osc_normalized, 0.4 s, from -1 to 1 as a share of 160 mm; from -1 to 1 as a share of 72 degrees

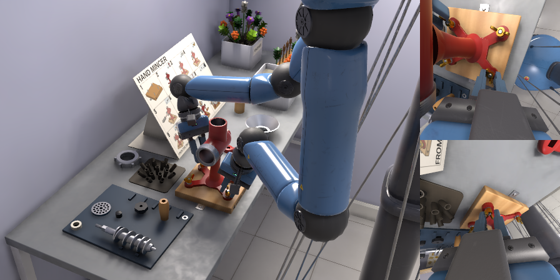R 462 -105 61, -40 23 -89, -70 -70 14, 20. L 329 -8 55, 33 -18 -93, -95 -4 -32, 20. Base. Camera -40 945 901, 34 -76 -55, -91 -42 1

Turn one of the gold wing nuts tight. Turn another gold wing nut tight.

[0.002, -0.001, 0.073, 0.212, -0.123, 0.462, 0.58, 0.001, -0.004, 0.125, -0.087, 0.050, 0.251, 0.57, 0.000, 0.000, 0.000]
